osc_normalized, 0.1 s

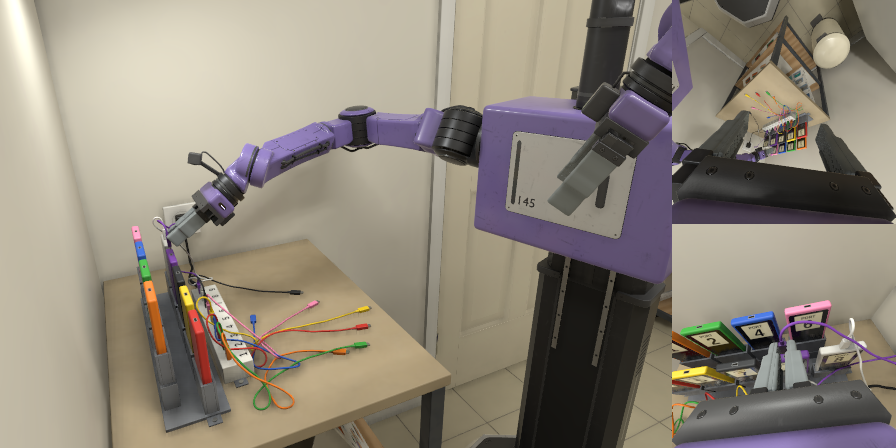R 579 -544 972, 79 -23 -56, -29 -96 0, 11. L 348 98 1158, 17 -48 -86, 94 34 0, 94. Base. Camera 926 333 1343, -61 -70 -37, -74 67 -3

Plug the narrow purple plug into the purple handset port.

[0.000, 0.000, 0.000, 0.000, 0.000, 0.000, 1.00, 0.000, 0.000, 0.000, 0.000, 0.000, 0.000, -1.00, 0.000, 0.000, 0.000]
